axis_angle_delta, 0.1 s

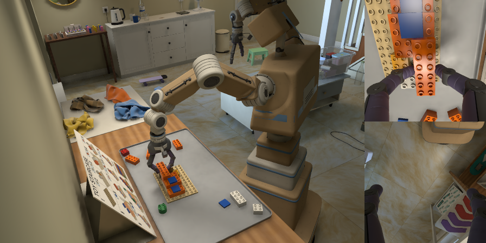R 348 -213 272, 0 0 -100, 0 100 0, 126, tips 0 -74 146, 0 74 147. L 280 624 69, 0 0 -100, 55 84 0, 27, tips 0 22 145, 0 -22 146. Base. Camera -360 1306 814, 53 -69 -50, -82 -57 -8

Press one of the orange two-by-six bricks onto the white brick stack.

right position: 0.0 0.0 0.0; rotation: 0.77 -0.64 -0.06 0.1; index: 0.0 0.0 0.0
left position: 0.1 0.0 0.8; rotation: 0.93 -0.20 0.32 0.1; gripper: 3.4; thumb: 0.0 0.5 0.0; index: 0.0 -0.4 0.0
base: 0.0 0.0 0.0
